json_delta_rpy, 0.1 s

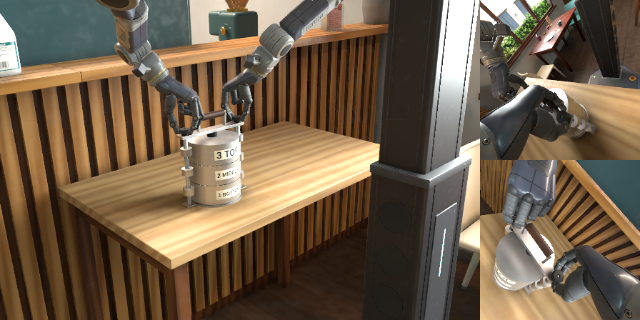R 480 -91 215, 0 -1 -100, 94 33 0, 19, tips 15 30 124, 24 64 125, 6 64 125, -9 40 63, -21 40 57. L 490 83 216, -1 0 -100, 66 76 0, 18, tips 15 -29 124, 24 -63 125, 6 -63 125, -10 -40 63, -21 -39 56. Base. Camera -528 814 579, 70 -63 -34, -68 -74 -2

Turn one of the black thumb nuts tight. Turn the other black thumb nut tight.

{"right": {"grip": 0.04, "little": {"little_x": -0.3, "little_y": -0.2, "little_z": -1.6}}, "left": {"grip": 0.04, "thumb": {"thumb_x": -1.0, "thumb_y": 2.8, "thumb_z": 1.0}, "index": {"index_x": 0.9, "index_y": -0.9, "index_z": -0.1}, "middle": {"middle_x": -0.1, "middle_y": -0.9, "middle_z": 0.0}, "little": {"little_x": -0.4, "little_y": -0.3, "little_z": -1.7}}}
